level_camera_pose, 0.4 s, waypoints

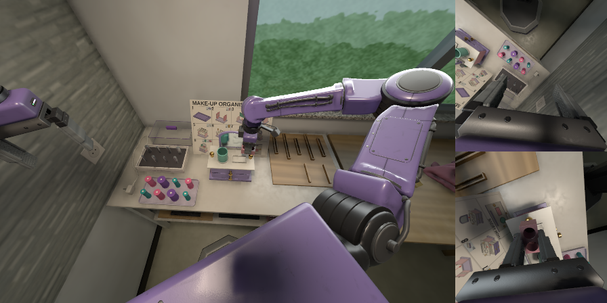R 90 527 396, 2 100 0, -19 1 -98, 30. L -355 260 186, 0 100 0, -90 0 -44, 94. Base. Head -26 54. Camera 728, 0 81 58, 100 0 0
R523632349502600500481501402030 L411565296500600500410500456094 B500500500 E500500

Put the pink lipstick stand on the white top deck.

R514639346501600500494500400020
